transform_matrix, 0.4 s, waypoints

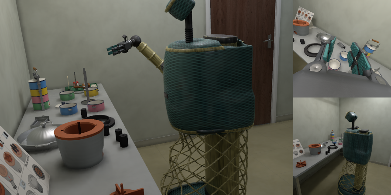R 385 -617 395, 87 44 -20, 45 -89 0, 46. Base. Camera 686 1503 639, -23 -93 -27, -96 26 -8
matrix: 0.175 0.453 0.874 0.385 0.094 -0.891 0.443 -0.617 0.980 0.004 -0.198 0.395; gripper: 0.046
base: 0.000 0.000 0.000

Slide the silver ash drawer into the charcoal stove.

matrix: 0.313 0.621 0.719 0.523 0.248 -0.784 0.569 -0.593 0.917 0.001 -0.399 0.356
